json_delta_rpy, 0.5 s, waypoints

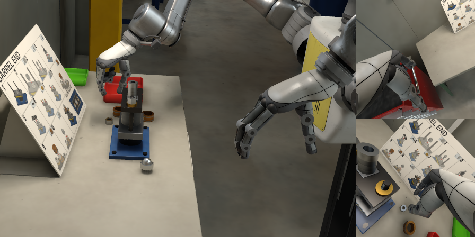R 676 -153 116, 0 -1 -100, 97 26 0, 17, tips 15 27 134, 16 74 135, 7 47 80, -11 43 71. L 417 531 319, 0 0 -100, -100 0 0, 104, tips 9 10 133, 25 -112 135, 7 -113 135, -11 -113 131. Base. Camera 725 1292 750, -16 -88 -44, -99 13 8

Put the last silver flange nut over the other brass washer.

{"right": {"position": {"x": 5.4, "y": -10.5, "z": -96.1}, "rotation": {"roll": 0.2, "pitch": -0.2, "yaw": 5.5}, "thumb": {"thumb_x": -0.1, "thumb_y": 1.5, "thumb_z": 0.0}, "index": {"index_x": 0.0, "index_y": -2.5, "index_z": 0.0}, "middle": {"middle_x": -0.4, "middle_y": 0.2, "middle_z": -0.3}, "ring": {"ring_x": 0.0, "ring_y": 0.1, "ring_z": -0.3}}, "left": {"position": {"x": 0.3, "y": 0.1, "z": -0.3}, "rotation": {"roll": 0.0, "pitch": 0.1, "yaw": 0.0}}, "base": {"forward": -0.1, "left": 0.0, "turn_left": 0.0}}
